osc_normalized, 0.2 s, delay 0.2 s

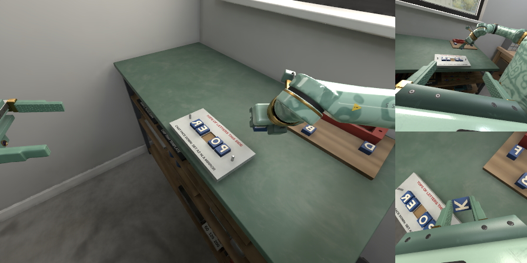R 537 -191 89, 58 0 -82, 1 -100 1, 39. L 399 274 214, 29 -93 -21, -95 -30 -2, 110. Base. Camera 172 0 432, 69 0 -72, -1 -100 0

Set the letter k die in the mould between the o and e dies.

[0.015, 0.224, -0.008, 0.002, 0.001, 0.211, 0.38, 0.000, 0.000, 0.000, 0.000, 0.000, 0.000, -1.00, 0.000, 0.000, 0.000]
